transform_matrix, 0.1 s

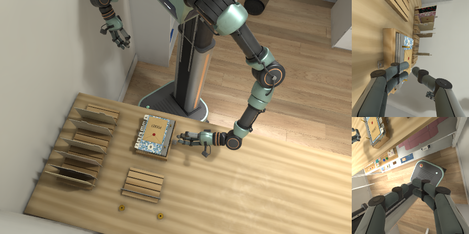R 228 -137 180, -11 53 -84, 38 -76 -52, 7, tips 0 -12 145, 12 12 147, -12 12 146. L 274 391 102, 68 -67 -32, 22 -23 95, 6, tips 0 12 145, 12 -11 147, -12 -12 147. Base. Camera 595 692 1245, -29 -32 -90, -80 59 5
right matrix: 0.917 0.385 -0.106 0.228 0.380 -0.761 0.526 -0.137 0.122 -0.522 -0.844 0.180; gripper: 0.007; thumb: 0.000 -0.012 0.145; index: 0.012 0.012 0.147; middle: -0.012 0.012 0.146
left matrix: 0.703 0.220 0.676 0.274 0.711 -0.227 -0.666 0.391 0.007 0.949 -0.316 0.102; gripper: 0.006; thumb: 0.000 0.012 0.145; index: 0.012 -0.011 0.147; middle: -0.012 -0.012 0.147
base: 0.000 0.000 0.000

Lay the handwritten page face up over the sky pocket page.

right matrix: 0.917 0.384 -0.107 0.227 0.380 -0.761 0.526 -0.136 0.121 -0.523 -0.844 0.180; thumb: 0.000 -0.013 0.145; index: 0.012 0.011 0.147; middle: -0.012 0.011 0.147
left thumb: 0.000 0.012 0.146
base: 0.001 -0.002 0.025
